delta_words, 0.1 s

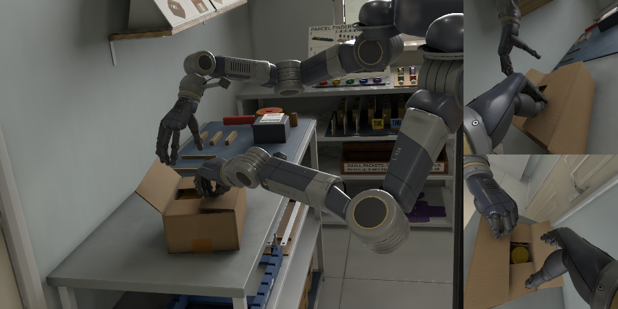R -170 463 1362, 0 100 0, -60 0 -80, 96, tips 15 -10 124, 21 103 125, 4 103 126, -13 104 122, -28 102 104. L -97 540 1270, -27 87 42, 47 50 -73, 0, tips 12 -45 122, 22 -47 125, 3 -50 125, -12 -51 122, -27 -54 109. Base. Camera 668, -4 33 94, 99 11 0

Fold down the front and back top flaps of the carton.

R left 24 down 1 away 7 cw 18 close 8t500511502i500496501m501500500r500497500l499499501 L down 2 near 1 tipaway 0t505486494i498507497m501505498r500500500l500501500 B500500500
